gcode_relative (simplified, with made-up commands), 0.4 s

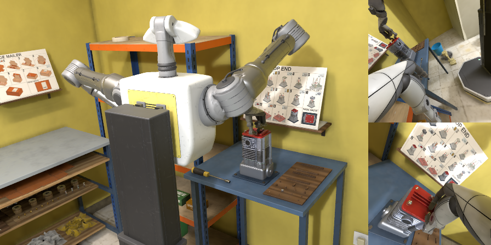R 553 -66 240, 3 -11 -99, 99 -16 5, 6, tips 17 35 122, 18 67 123, 7 46 80, -11 44 71. L 311 360 117, 0 0 -100, -30 95 0, 74, tips 9 10 133, 16 -112 134, 6 -47 81, -11 -43 72. Base. Camera -827 -788 817, 73 61 -31, 62 -78 -8

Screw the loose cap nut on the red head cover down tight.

T1 G91 G1 X-0.6 Y-0.7 Z-0.1 A-0.2 B3.6 C32.1 S0.0
T1 M100 (thumb) 1.3 5.5 0.0
T1 M100 (index) 1.1 -4.2 1.1
T2 G91 G1 X0.0 Y-0.4 Z0.2 A0.0 B0.0 C0.0 S73.9
